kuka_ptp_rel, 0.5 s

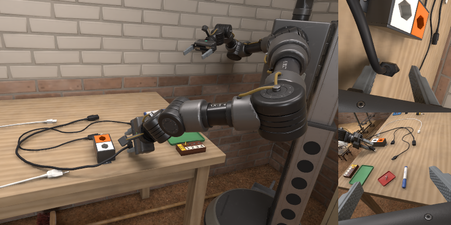R joints 64 37 -48 127 -57 -11 -87, 487 -26 281, 28 87 -40, 95 -31 0, 110. L joints -29 75 11 101 -26 5 -37, 480 544 44, 72 -32 -62, 48 -42 77, 50. Torso joints 706. Camera 65 1138 464, 39 -84 -38, -89 -45 8

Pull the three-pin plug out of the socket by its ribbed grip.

R: PTP_REL {A1 -0.05, A2 0.06, A3 0.03, A4 0.00, A5 0.04, A6 0.05, A7 -0.05}
L: PTP_REL {A1 -12.27, A2 -0.95, A3 15.43, A4 6.80, A5 -5.05, A6 -4.64, A7 1.71}
